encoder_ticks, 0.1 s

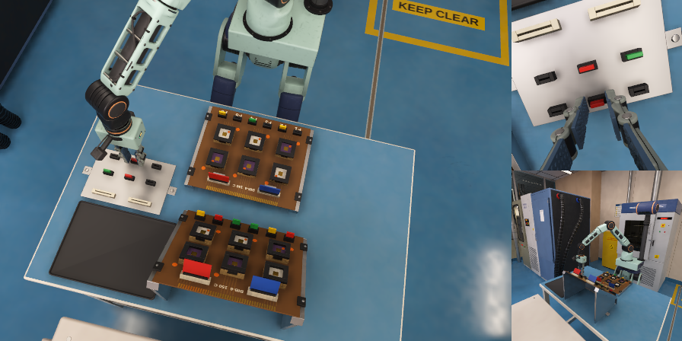R joints 25 42 -5 89 5 48 -32, 518 -261 890, 1 0 -100, 0 -100 0, 27. Torso joints 355. Base. Camera 925 97 1918, -40 -2 -91, -22 97 7
2327,2526,1988,3065,2103,2599,1688,27,355,0,0,2048

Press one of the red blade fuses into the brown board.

2327,2526,1988,3064,2103,2599,1688,10,355,0,0,2048
